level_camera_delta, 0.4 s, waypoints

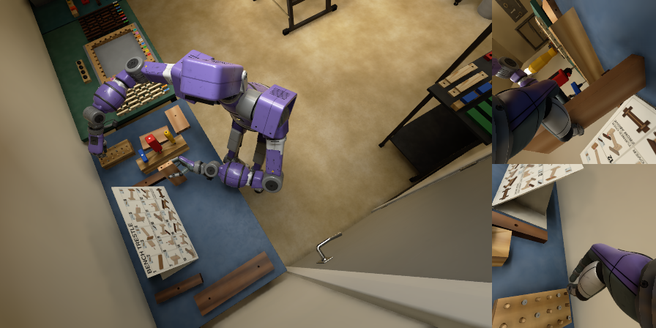R -791 1157 529, -25 97 5, -12 2 -99, 0, tips 16 37 123, 17 55 124, 6 44 73, -10 41 65. L -448 1165 419, -87 0 -49, 49 -7 -87, 13, tips 15 -24 124, 21 -52 126, 4 -52 125, -12 -52 122. Base. Camera 2111, -6 93 36, 100 6 0

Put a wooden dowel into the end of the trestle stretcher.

R489556515493516471507t500494502i499507502m500500501r500500501 L500502500500500499487t506450473i496533481m501509496r501505498 B500500500
